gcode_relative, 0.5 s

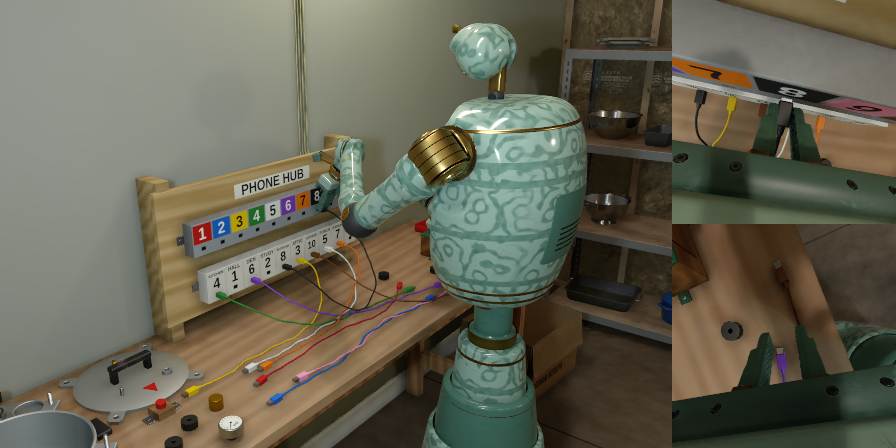R 261 -246 121, -8 -45 -89, -99 16 1, 26. L 565 21 271, 51 3 -86, 2 -100 -2, 14. Base. Camera -652 1362 818, 62 -72 -32, -76 -65 -2

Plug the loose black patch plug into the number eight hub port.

T2 G91 G1 X-5.7 Y0.1 Z0.0 A0.0 B0.0 C0.0 S0.3
M100 (base) 0.4 0.0 0.0
